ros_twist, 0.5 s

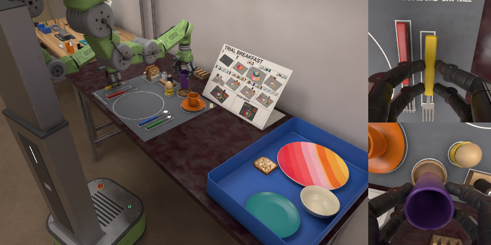R 630 -177 114, 0 0 -100, 0 100 0, 40, tips 19 -28 146, 18 28 146, -18 27 146, -18 -28 146. L 416 161 45, 1 0 -100, 26 97 0, 9, tips 18 12 146, 18 -12 146, -18 -13 146, -18 12 146. Base. Camera -487 -981 823, 65 47 -60, 58 -81 0

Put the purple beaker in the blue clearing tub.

right_twist: {linear: {x: -0.119, y: 0.025, z: 0.141}, angular: {x: 0.00, y: 0.00, z: 0.00}}
right_gripper: {position: 0.026}
right_thumb: {thumb_x: 0.000, thumb_y: 0.000, thumb_z: 0.000}
right_index: {index_x: 0.000, index_y: 0.000, index_z: 0.000}
right_middle: {middle_x: 0.000, middle_y: 0.000, middle_z: 0.000}
right_ring: {ring_x: 0.000, ring_y: 0.000, ring_z: 0.000}
left_twist: {linear: {x: 0.032, y: -0.051, z: 0.184}, angular: {x: -0.01, y: 0.01, z: 0.15}}
left_gripper: {position: 0.000}
left_thumb: {thumb_x: 0.000, thumb_y: 0.000, thumb_z: 0.000}
left_index: {index_x: 0.000, index_y: 0.000, index_z: 0.000}
left_middle: {middle_x: 0.000, middle_y: 0.000, middle_z: 0.000}
left_ring: {ring_x: 0.000, ring_y: 0.000, ring_z: 0.000}
cmd_vel: {linear: {x: 0.000, y: 0.000}, angular: {z: 0.000}}
